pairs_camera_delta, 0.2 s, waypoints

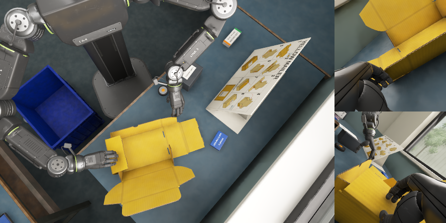R -238 185 929, 43 16 89, 88 -31 -36, 25, tips 15 26 101, 18 63 105, 3 66 105, -11 63 102, -24 65 92. L 16 -17 1037, -19 35 92, -35 -90 27, 58, tips 12 -4 104, 17 -75 105, 3 -75 105, -10 -75 102, -23 -77 91. Base. Camera 1045, 1 -26 -96

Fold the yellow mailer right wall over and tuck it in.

R: position x=+2 y=+2 z=+7 rotation rx=+0.1 ry=+0.0 rz=-0.1 grip=+34 thumb thumb_x=-3 thumb_y=-36 thumb_z=+1 index index_x=+0 index_y=+0 index_z=+0 middle middle_x=+0 middle_y=-2 middle_z=+0 ring ring_x=+0 ring_y=+0 ring_z=+0 little little_x=+0 little_y=+0 little_z=+0 | L: position x=+0 y=+2 z=+0 rotation rx=+0.1 ry=+0.0 rz=+0.0 grip=+1 thumb thumb_x=+0 thumb_y=+0 thumb_z=+0 index index_x=+0 index_y=+1 index_z=+0 middle middle_x=+0 middle_y=+0 middle_z=+0 ring ring_x=+0 ring_y=+0 ring_z=+0 little little_x=+0 little_y=+0 little_z=+0 | base forward=+0 left=+0 turn_left=+0.0
